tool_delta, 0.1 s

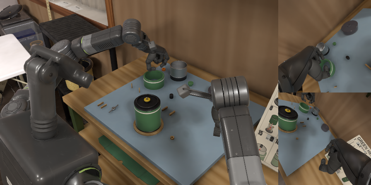R 189 560 586, -1 100 0, 33 1 94, 16, tips 17 25 106, 17 69 108, 6 44 74, -10 40 66, -21 39 59. L 40 620 1013, -1 100 -1, -82 -1 -57, 13, tips 17 -27 107, 17 -67 108, 7 -44 74, -10 -40 66, -22 -39 60. Base. Camera 745, -4 59 81, 100 6 0

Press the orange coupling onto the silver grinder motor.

R500500500500500500501t500500500i500500500m500500500r500500500l500500500 L461459515501500496501t500500500i500500500m500500500r500500500l500500500 B500500500
